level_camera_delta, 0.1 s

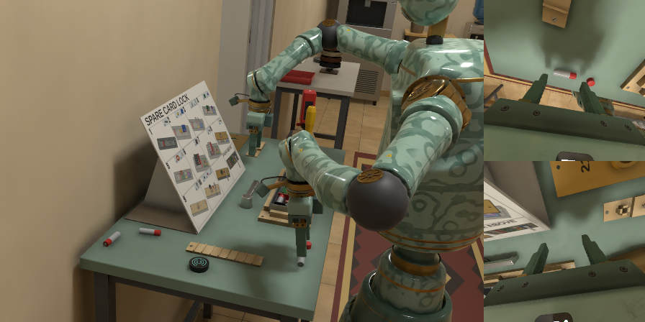R 83 543 1461, -1 100 0, 23 0 97, 66. L 179 566 952, 15 99 -4, 21 0 98, 63. Base. Camera 613, 3 37 93, 100 -8 0

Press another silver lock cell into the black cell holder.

R481501548501500500500 L500508500500500500500 B500500500
